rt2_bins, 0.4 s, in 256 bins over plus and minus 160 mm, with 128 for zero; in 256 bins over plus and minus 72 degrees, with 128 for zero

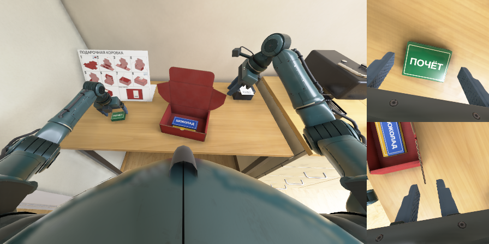R 556 -212 1027, 17 34 -92, 96 -26 8, 28. L 586 390 842, 22 4 -97, 17 -99 0, 102. Base. Head 0 52. Camera 104 0 1371, 62 0 -79, 0 -100 0

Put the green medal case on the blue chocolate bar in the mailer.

0 128 128 128 128 128 128 190 128 128 110 128 128 128 73 128 128 128 128 128
